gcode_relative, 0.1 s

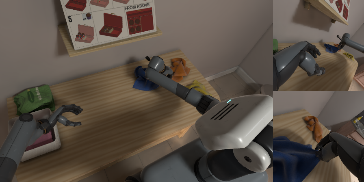R 621 -358 854, 0 1 -100, 1 -100 -1, 0, tips 17 43 121, 25 58 124, 6 57 123, -13 54 121. L 505 218 974, -30 -81 -50, -94 35 -1, 49, tips 17 -14 124, 27 -80 125, 6 -80 125, -16 -80 121. Base. Camera 66 227 1757, 48 -34 -81, -46 -88 10

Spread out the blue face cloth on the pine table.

T1 G91 G1 X-3.3 Y3.2 Z9.5 A0.1 B-0.2 C1.6 S0.0
T2 G91 G1 X0.0 Y0.0 Z0.0 A0.0 B0.0 C0.0 S49.9
